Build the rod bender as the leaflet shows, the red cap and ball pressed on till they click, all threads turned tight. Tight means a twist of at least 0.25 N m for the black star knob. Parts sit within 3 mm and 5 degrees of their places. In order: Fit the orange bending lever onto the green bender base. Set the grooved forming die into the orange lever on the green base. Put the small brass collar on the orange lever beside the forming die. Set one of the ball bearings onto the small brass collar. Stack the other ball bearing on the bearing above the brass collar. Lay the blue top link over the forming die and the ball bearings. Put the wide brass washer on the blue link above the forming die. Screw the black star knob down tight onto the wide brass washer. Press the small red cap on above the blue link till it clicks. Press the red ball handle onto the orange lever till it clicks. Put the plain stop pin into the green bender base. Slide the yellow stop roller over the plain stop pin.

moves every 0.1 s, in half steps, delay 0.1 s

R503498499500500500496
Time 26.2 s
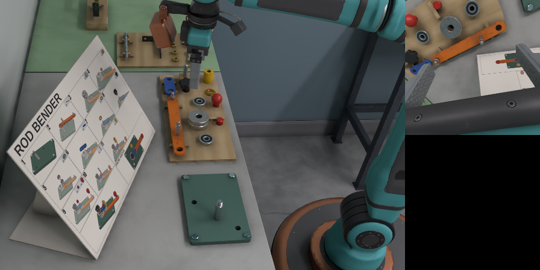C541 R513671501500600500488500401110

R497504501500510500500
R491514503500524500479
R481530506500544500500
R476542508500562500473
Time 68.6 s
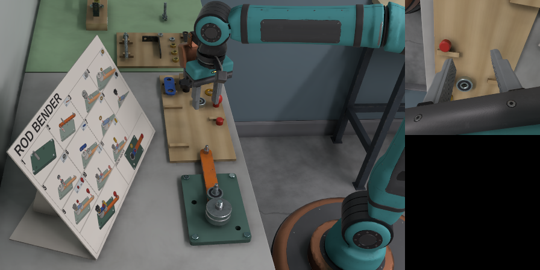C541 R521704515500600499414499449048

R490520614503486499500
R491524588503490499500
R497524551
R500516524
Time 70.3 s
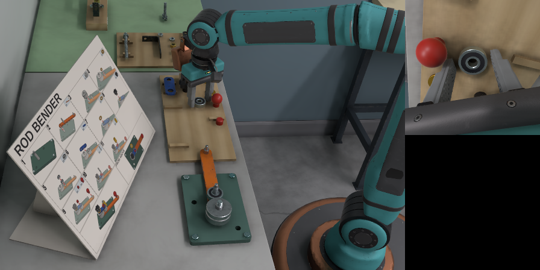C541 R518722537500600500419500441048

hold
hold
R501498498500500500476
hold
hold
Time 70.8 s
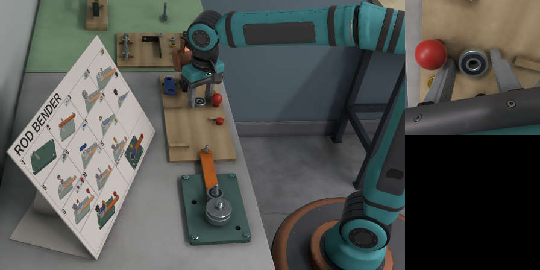C541 R519722537500600500419500441037

hold
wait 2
R501478498
R502454497500502500500
R504418491500506500500
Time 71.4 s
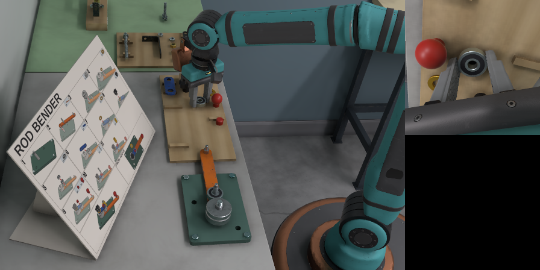C541 R518721537500600500419500441036

R505392479500512500500
R506384448500516500500
R510394415500518500500
R515430379500520500500
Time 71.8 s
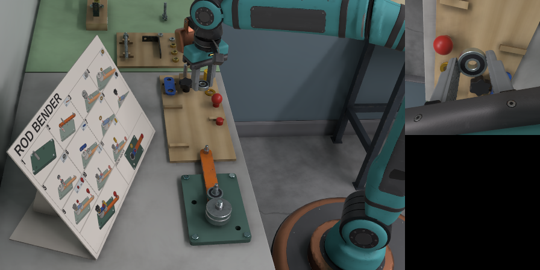C541 R519703531500600500415500448036

R517468359500522500500
R517498347497524501500
R518508343497524501500
R519510344497524501500
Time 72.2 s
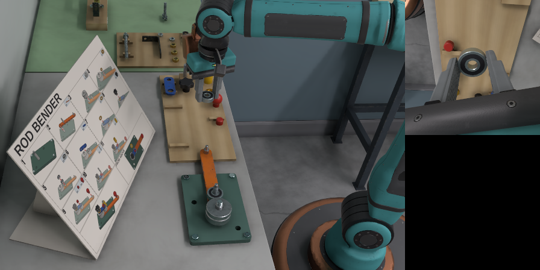C541 R522697506500600501408500460036

R521512342498522499500
R518512343498522499500
R518512343498522499500
R518512345497520501500
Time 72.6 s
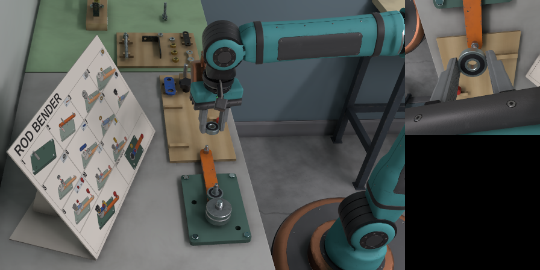C541 R525699478500600501403500474036

R519514351497518501500
R516522370497514501500
R511528399498510499500
R507528437
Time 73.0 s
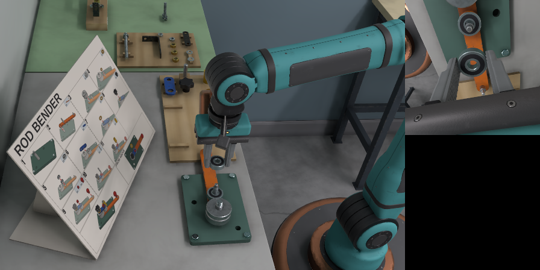C541 R528702453500600501401500484036

R503522471
hold
R503504499499500502500
hold
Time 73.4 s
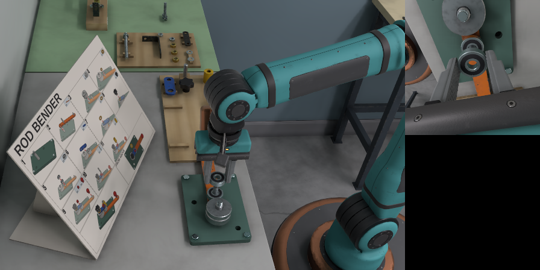C541 R528706447500600500401500486036

hold
hold
R502506501
R502516501
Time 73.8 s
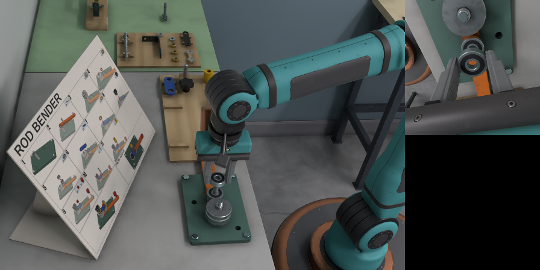C541 R528706447500600500401500486036

R502524501
R502524501
R502524501
R502526501
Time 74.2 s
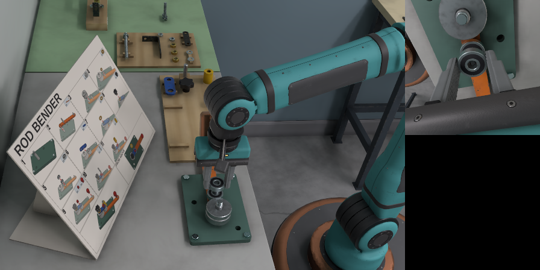C541 R528710447500600500401500486036

R502530501
R503536499
R503536499
R503534499
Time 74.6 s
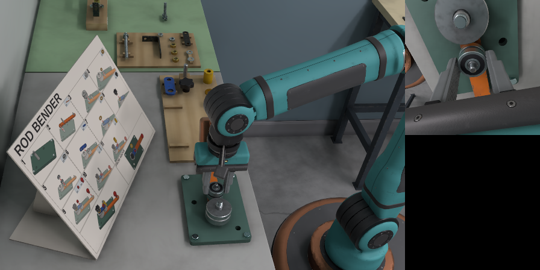C541 R528715447499600500401499486036

hold
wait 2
R503512499
R503502499501500498510
R503500499501500498509
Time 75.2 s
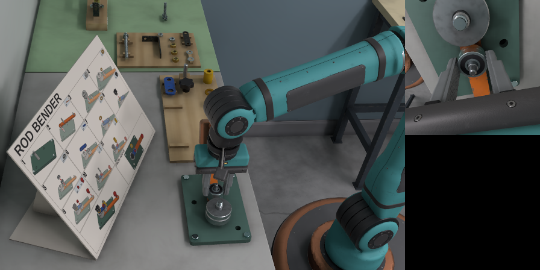C541 R528715447499600500401499486036

hold
hold
hold
R502496501
hold
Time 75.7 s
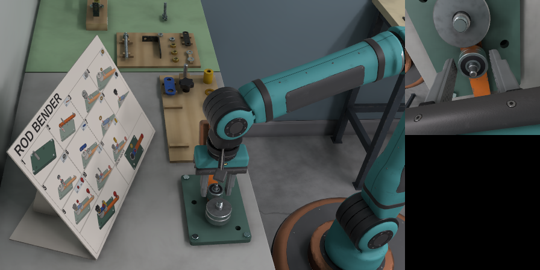C541 R528716446500600500401500486045

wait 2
R502480501
R502460501
R500438507
R496430519
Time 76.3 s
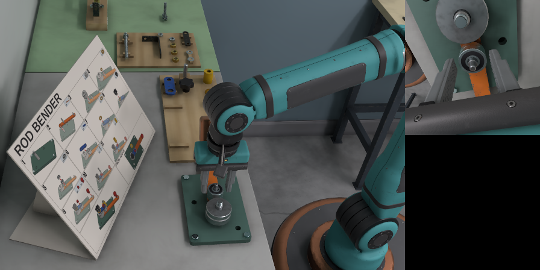C541 R528712447500600500401500486045

R487440554
R477458591500500500497
R467480623
R461494638
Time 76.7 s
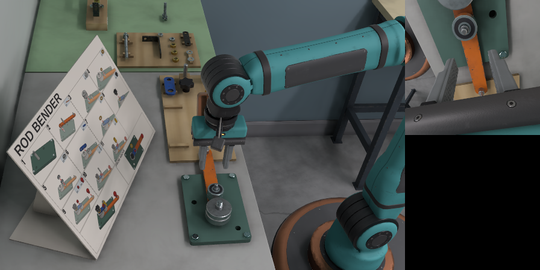C541 R525702457500600500401500486042

R458502646
R460504647502500501496
R460504647
R460504647
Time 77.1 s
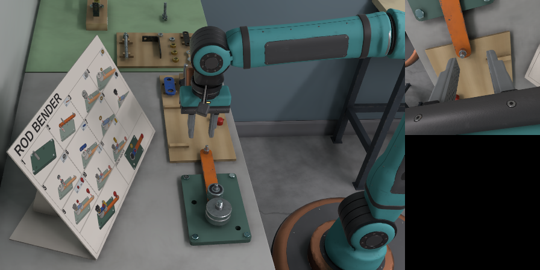C541 R517702483500600499401500486038

R458504646
R458504646
R458504646
R458504646502498501500
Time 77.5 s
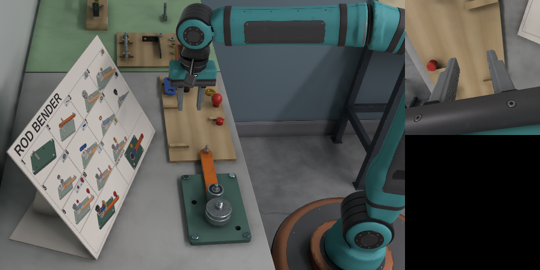C541 R510703510500600499401500486038

R457504648
R458506646
R460506644
R461510638
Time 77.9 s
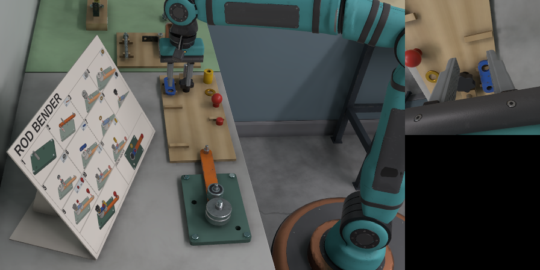C541 R502704536500600499401500485038

R466516617
R475524590
R486524553
R495518525
